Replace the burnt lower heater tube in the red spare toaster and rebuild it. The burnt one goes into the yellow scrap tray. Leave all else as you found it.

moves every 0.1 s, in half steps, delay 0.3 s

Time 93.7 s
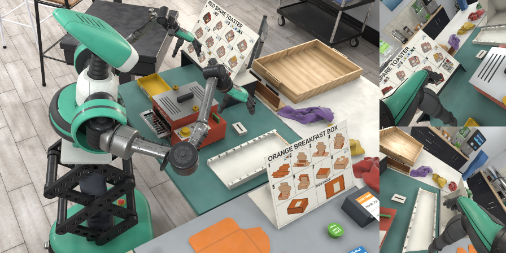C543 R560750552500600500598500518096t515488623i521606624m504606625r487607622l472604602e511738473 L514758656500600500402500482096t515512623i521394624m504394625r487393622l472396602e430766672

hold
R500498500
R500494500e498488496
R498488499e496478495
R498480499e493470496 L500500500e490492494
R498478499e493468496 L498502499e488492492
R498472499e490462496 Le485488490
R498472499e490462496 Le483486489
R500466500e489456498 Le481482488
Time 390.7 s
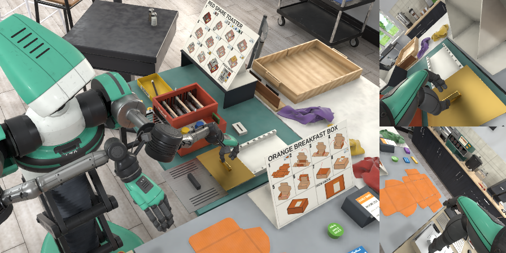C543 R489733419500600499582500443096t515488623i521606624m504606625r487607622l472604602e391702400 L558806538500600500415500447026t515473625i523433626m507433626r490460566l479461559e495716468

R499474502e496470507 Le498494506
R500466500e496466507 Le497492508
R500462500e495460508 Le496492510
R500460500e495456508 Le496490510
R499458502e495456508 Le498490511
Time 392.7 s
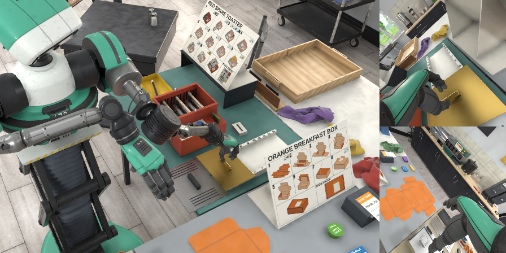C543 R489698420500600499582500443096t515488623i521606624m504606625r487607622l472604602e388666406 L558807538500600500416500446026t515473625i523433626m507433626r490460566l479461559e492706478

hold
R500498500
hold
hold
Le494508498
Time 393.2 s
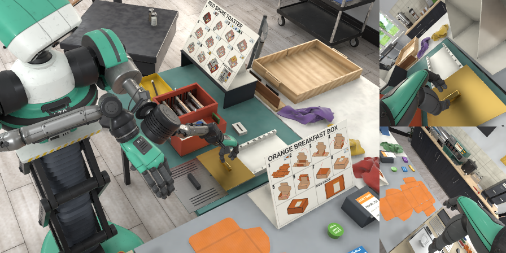C543 R489697419500600499582500443096t515488623i521606624m504606625r487607622l472604602e388664406 L558807538500600500416500446026t515473625i523433626m507433626r490460566l479461559e492706478

Le475528494
Le458550492
Le447562494
Le441570500
Le439572506
L498500499e438574515
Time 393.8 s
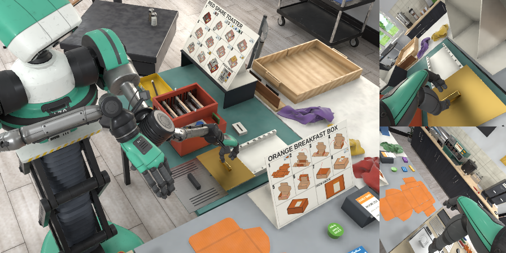C543 R489697419500600499582500443096t515488623i521606624m504606625r487607622l472604602e388664406 L558806538500600500416500446026t515473625i523433626m507433626r490460566l479461559e488711477

Le439574525
Le440574535
Le442572546
L498502499e445570553
Le449564562
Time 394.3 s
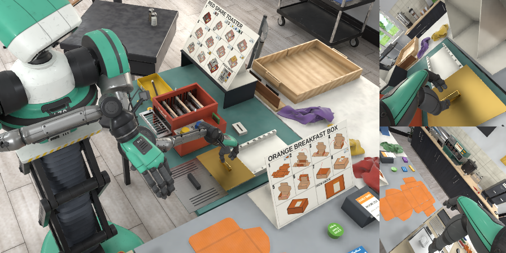C543 R489697419500600499582500443096t515488623i521606624m504606625r487607622l472604602e388664406 L558806538500600501416500446026t515473625i523433626m507433626r490460566l479461559e473729480

Le453562570
L500498500497500501500e458556577
Le465552584
Le468546591
L500500500e474540597
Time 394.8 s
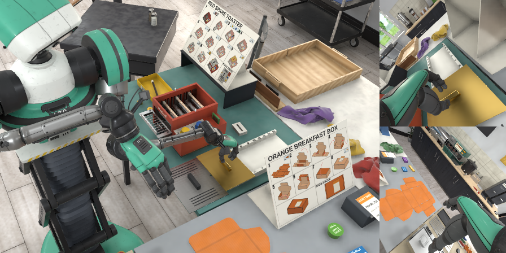C543 R489697419500600499582500443096t515488623i521606624m504606625r487607622l472604602e388664406 L558806538500600501416501446026t515473625i523433626m507433626r490460566l479461559e459745493

L499500502e479532603
Le485524597
L499500502
L500500500
hold
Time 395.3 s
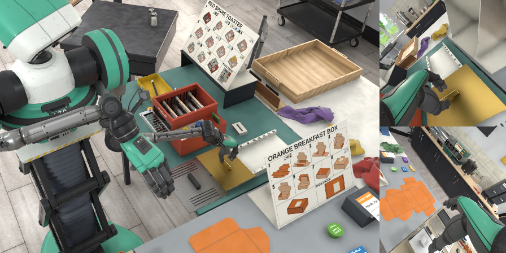C543 R489697419500600499582500443096t515488623i521606624m504606625r487607622l472604602e388664406 L558806538500600500416500446026t515473625i523433626m507433626r490460566l479461559e452756516

hold
hold
L499514502e499502523
L498532503e499504539
L498538503e500504538
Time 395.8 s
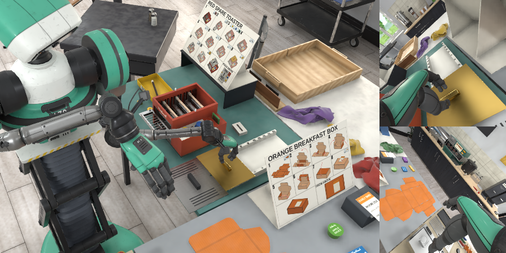C543 R489697419500600499582500443096t515488623i521606624m504606625r487607622l472604602e388664406 L558807538500600500416500446026t515473625i523433626m507433626r490460566l479461559e451758523

L499532502t500498500i500502500m500502500e502502527
L500520500e503500521
L500514500e503500518
hold
hold
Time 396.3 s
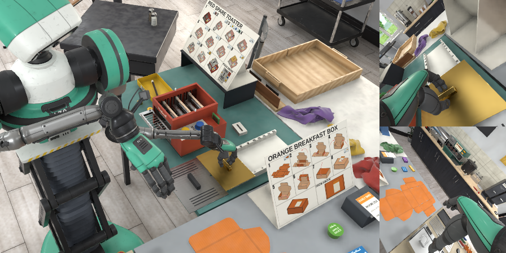C543 R489697420500600499582500443096t515488623i521606624m504606625r487607622l472604602e388664406 L558813539500600500416500446024t515473625i523434626m507434626r490460566l479461559e451758530

Lm500499500
Lt500497500i500504500m500504500
Lt500494500i500506500m500506500
Li500506500
Lt500494500i500507500m500506500
Lt500499499i500502499m500502499
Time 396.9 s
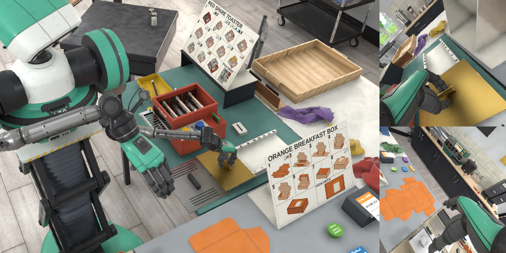C543 R489697419500600499582500443096t515488623i521606624m504606625r487607622l472604602e388664406 L558815539500600500416500447021t515471625i523436626m507435626r490460566l479461559e451758532

Lt501491497i499505498m499504498r500499499l500500499
Lt502483494i499507497m499507496r500500497l501500497
Lt502479492i498510496m499509495
Lr500500497l501499497
Lm500509496r500500497l501500497
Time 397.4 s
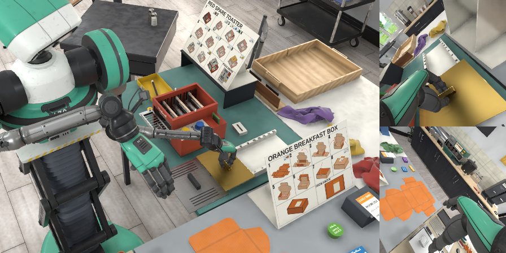C543 R489697419500600499582500443096t515488623i521606624m504606625r487607622l472604602e388664406 L558815539500600500416500446011t515467625i524441626m506441626r490460566l479461559e451758532

Lr500500497l500500498
Lr500500497l500500498
hold
Lr500499497l500499498
hold
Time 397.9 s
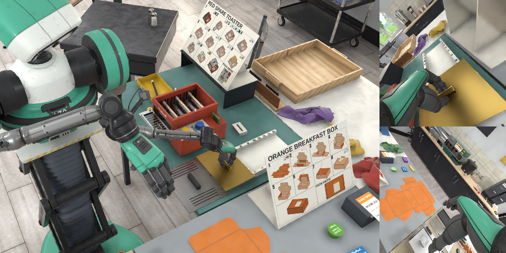C543 R489697419500600499582500443096t515488623i521606624m504606625r487607622l472604602e388664406 L557815539500600500416500447009t515465624i523442625m507441625r491460561l479461555e451758532

hold
L500498500r499499499l500499499
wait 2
L500476500r500499499l500499499e501500517
L499454502502502501500e500500538
L496426510500506500500e499496568
L491408518500510500500e500490593
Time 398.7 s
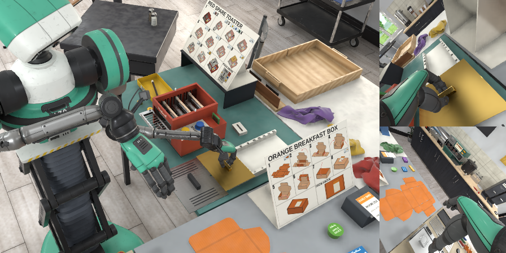C543 R489697419500600499582500443096t515488623i521606624m504606625r487607622l472604602e388664406 L558815539500600500416500446009t515465624i523442625m507441625r490459557l478459552e451758532

L488394523500514500500e503480614
L484394525499516502500e510470622
L478404534499522502500e503458625
L474420540499528502500e488454608
L469438549499534502500
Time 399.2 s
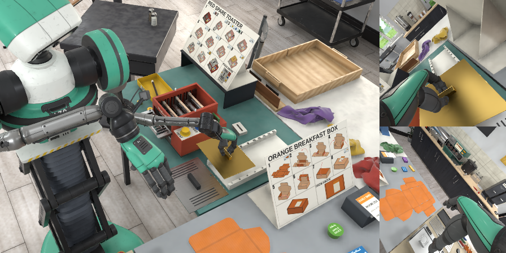C543 R489697419500600499582500443096t515488623i521606624m504606625r487607622l472604602e388664406 L556797541501600501413501451009t515465624i523441625m507441625r490458556l478458551e451757550

L466452554499538502500
L460460562500540500500
L458466566498540499500
L463474562498540499500
L467482555500540500500
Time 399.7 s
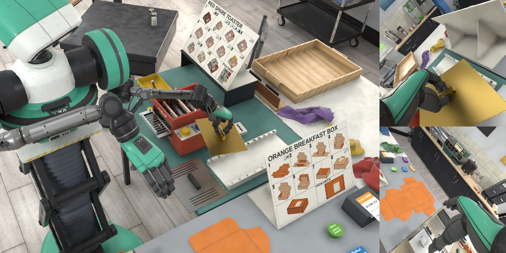C543 R490697420500600499582500443096t515488623i521606624m504606625r487607622l472604602e388664406 L550779551500600500403500475009t515465624i523441625m507441625r490458556l478458551e447746574

L469490552500538500500e461460532
L467494552500538500500e462462526
L464494556498538499500e465458525
L465492558498540499500e471470515
L465494558500540500500e480488501
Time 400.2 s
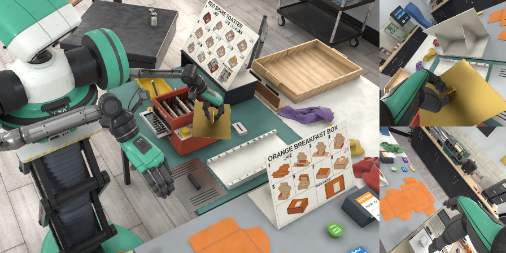C543 R489697420500600499582500443096t515488623i521606624m504606625r487607622l472604602e388664406 L540773566500600501400500509009t515465624i523441625m507441625r490458556l478458551e434735586

L463496557500540500500e488504492
L464494556500540500500e494506494
L464494556498540499500
L464494556500540500500e509504501
L463496557500540500500e513502501
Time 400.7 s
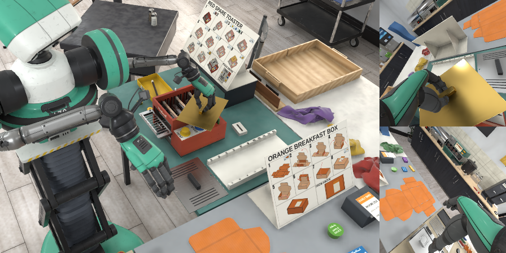C543 R489696420500600499582500443096t515488623i521606624m504606625r487607622l472604602e388664406 L532772580500600500409500542009t515465624i523441625m507441625r490458556l478458551e427729588

L464496556500540500500e518502505
L466494557500540500500e523500508
L467496555502538501500e523496512
L469496549502534501500
L480496532501522503500
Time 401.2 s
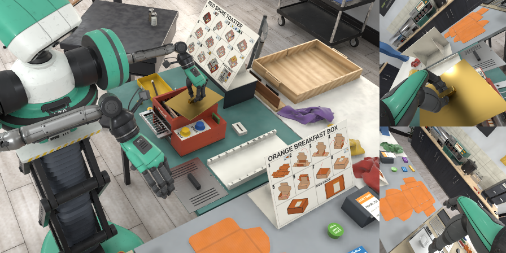C543 R489696420500600499582500443096t515488623i521606624m504606625r487607622l472604602e388664406 L523771595501600500429501570009t515465624i523441625m507441625r490458556l478458551e429730588

hold
L499498502
hold
hold
L489524502498498489500
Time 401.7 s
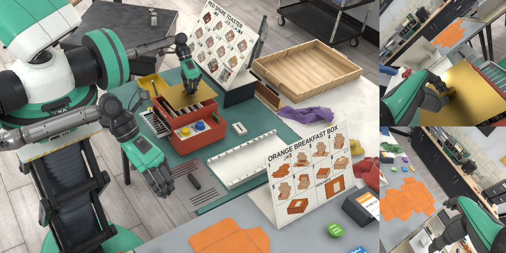C543 R489696420500600499582500443096t515488623i521606624m504606625r487607622l472604602e388664406 L517770604500600500447500585009t515465624i523441625m507441625r490458556l478458551e433728591

L480548506494498480500
L478552505495498482500
L487534501
L491518499499500497500
L490508501
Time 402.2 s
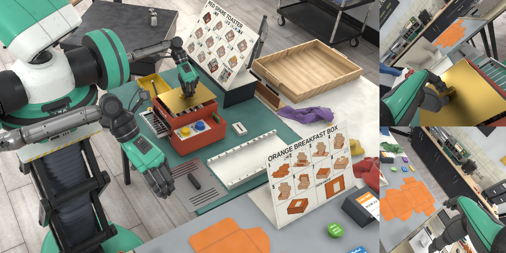C543 R490697420500600499582500443096t515488623i521606624m504606625r487607622l472604602e388664406 L515777605508600497447507584009t515465624i523441625m507441625r490458556l478458551e430731588

L493508503
L497512501501500503500
L500516500501500506500
L501516498502500508500
L501516498504500509500
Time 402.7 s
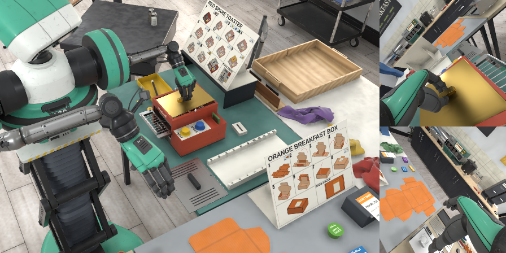C543 R490697419500600499582500443096t515488623i521606624m504606625r487607622l472604602e388664406 L513781605510599497447508584009t515465624i523441625m507441625r490458556l478458551e428733585

L504518498504500512500
L503516499t503481493m499510495r500499499
L503512499
L501506498
hold
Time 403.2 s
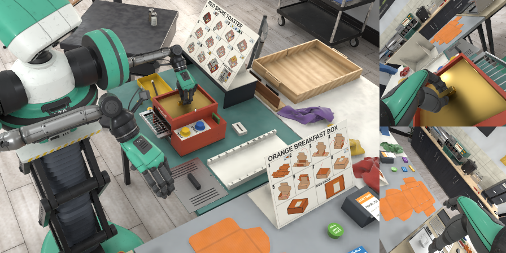C543 R489697420500600499582500443096t515488623i521606624m504606625r487607622l472604602e388664406 L513786605502600499446502584009t515465624i523441625m507441625r490458556l478458551e431733586

hold
hold
L500498500
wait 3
L500500500t502484495i499509497m499509496
Lt501493498i500504499m499504498
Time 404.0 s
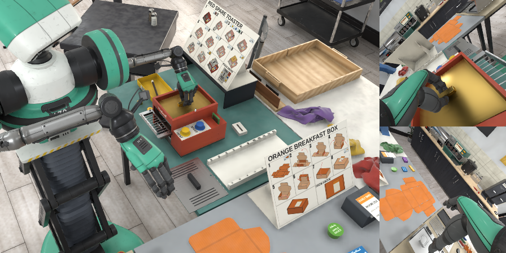C543 R489697420500600499582500443096t515488623i521606624m504606625r487607622l472604602e388664406 L514787605502600499446502584009t515465624i523441625m507441625r490457555l478458551e431733587

L498502499t500501500i500499500m500499500
Lt500501500
Lt500502500i499498500m500498500
Lt500502500i500498500m500498500
Lt500505500i500496500m500495500r500500501
Lt501508500i500494500m500494500r500501502l500501501
Lt501509501i500495500r500502506l501502505
Lt501509501r500501504l500502504
Lt500507501r500501506l501502506
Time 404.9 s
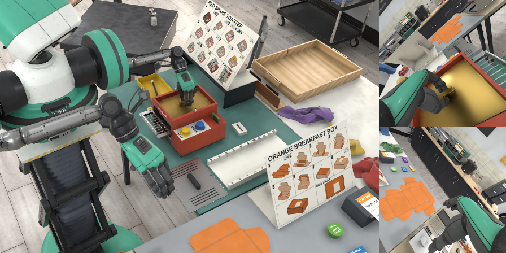C543 R489697419500600499582500443096t515488623i521606624m504606625r487607622l472604602e388664406 L513787605502600499446502584017t514468624i523437626m507436625r490457556l478458551e431733587

Lt500506501r500501505
L499500502t500505501l501500504
Ll500500502
L499498502r500500501
L500498500
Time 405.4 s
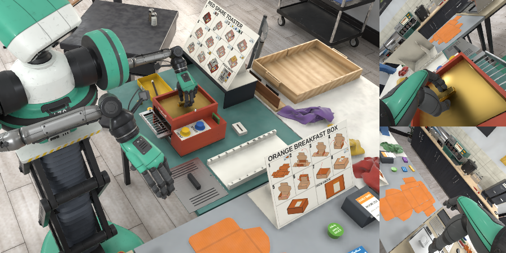C543 R489697419500600499582500443096t515488623i521606624m504606625r487607622l472604602e388664406 L513787605502600499446502584027t515475624i523433626m507433625r490460564l479461558e431733586

Lt500501500
Lt500496500
hold
Lt500496500
L500492500
L500470500
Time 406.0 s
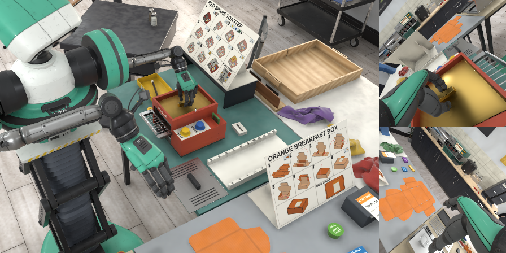C543 R489697420500600499582500443096t515488623i521606624m504606625r487607622l472604602e388664406 L513787605502600499446502584030t515478625i523433626m507433625r490460566l479461559e431733587

L501456498
L503458495
L505470489500496500500t500502500i500498500m500498500
L506478483500490500500
L512482470499480502500
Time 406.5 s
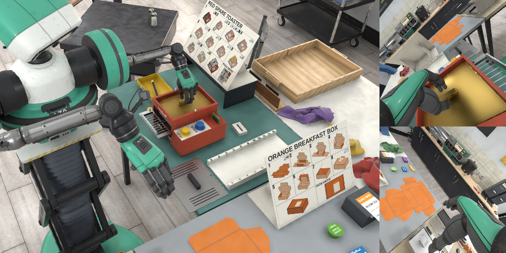C543 R489697420500600499582500443096t515488623i521606624m504606625r487607622l472604602e388664406 L513782605502600499446502584026t515474625i523433626m507433625r490460566l479461559e430732587

L521482452499470502500
L529486436500464500500
L530492424500462500500
L529500421500460500500
L525508424500460500500e472506480
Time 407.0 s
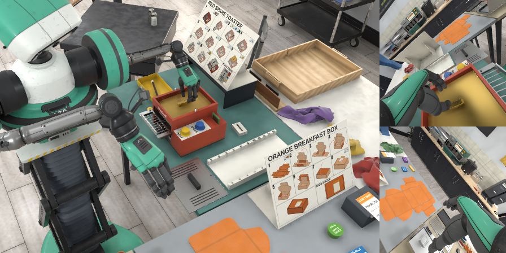C543 R489697420500600499582500443096t515488623i521606624m504606625r487607622l472604602e388664406 L516776599501600499436501577030t515476625i523431626m507431625r490460566l479461559e427732586

L523514427500460500500e469488497
L517518428499460502500e473480504
L516518427500460500500e482486503
L514522426500460500500e488492500
L513526423500460500500e497504493
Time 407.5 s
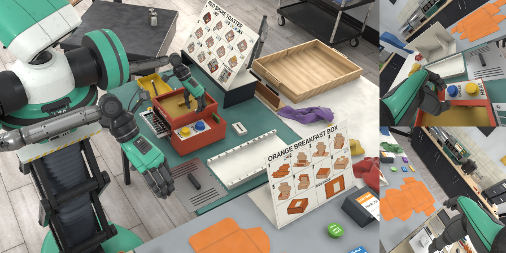C543 R489697419500600499582500443096t515488623i521606624m504606625r487607622l472604602e388664406 L523777580501600500414501551030t515476625i523431626m507431625r490460566l479461559e421735580

L511528419498460499500e502516485
L508534420498460499500e507528474
L504544424500460500500e510534466
L504550424500460500500e516538460
L500560422502460501500e520538461
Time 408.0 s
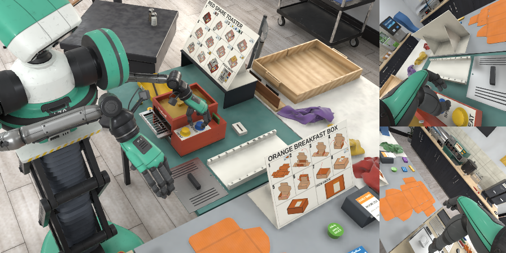C543 R489696420500600499582500443096t515488623i521606624m504606625r487607622l472604602e388664406 L527783561501600500402501519030t515476625i523431626m507431625r490460566l479461559e419735579

L498564421501460503500e528536463
L496562421500460500500e534532469
L494560425500460500500e539530473
L491560425502460501500e548530474
L491556428502464501500e554528475
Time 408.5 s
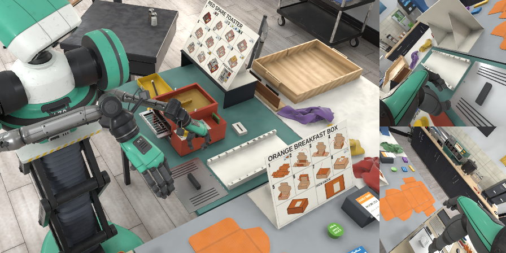C543 R489696419500600499582500443096t515488623i521606624m504606625r487607622l472604602e388664406 L527796541500600500401500484030t515476625i523431626m507431625r490460566l479461559e423744570

L492548435500468500500e555522481
L494536454500476500500e545516486
L498518477e526508493
Le508502498
L498500499
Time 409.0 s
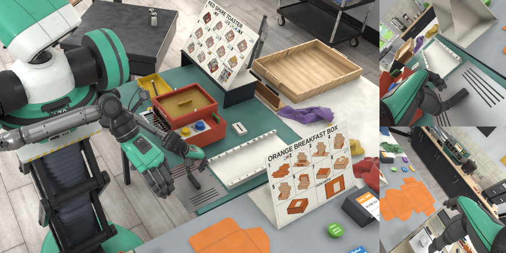C543 R489697419500600499582500443096t515488623i521606624m504606625r487607622l472604602e388664406 L525811523500600500411500454030t515476625i523431626m507431625r490460566l479461559e435751563

hold
L500500500
L501512503e511498509
L501528503e523496520
L501536503e528494520
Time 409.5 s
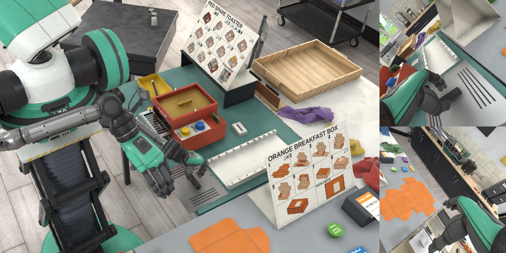C543 R489696420500600499582500443096t515488623i521606624m504606625r487607622l472604602e388664406 L524813520500600500414500449030t515476625i523431626m507431625r490460566l479461559e438752562

L501534503t500498500i500502500m500502500e523496512
L500524500e518496509
L500516500e517498511
L500506500e512498508
Le505498503
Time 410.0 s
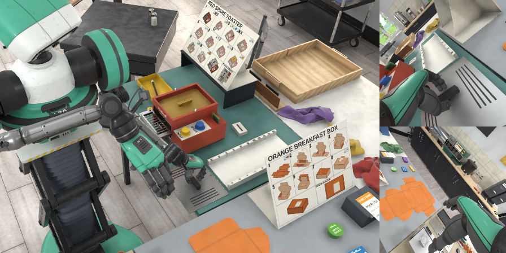C543 R489696420500600499582500443096t515488623i521606624m504606625r487607622l472604602e388664406 L525819520500600500414500449029t515476625i523431626m507431625r490460566l479461559e443751565

hold
Lt500497500i500502500m500502500
Lt500494500i500505500m500505500
Li500506500m500505500
Lt499495500i500506500m500505500
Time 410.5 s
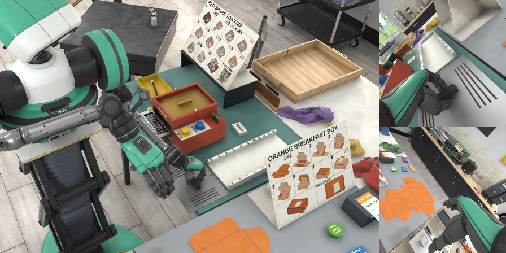C543 R489696419500600499582500443096t515488623i521606624m504606625r487607622l472604602e388664406 L525822520500600500414500449026t515474625i523433626m507433625r490460566l479461559e445750567

Lt499495500m500506500
Lt500496499i500503499m500502499
Lt502485495i499508497m499506497r500500498l500499498
Lt503475490i498512495m499511494r500500497l501500497
Lt503472488i498515495m499513494l501500497
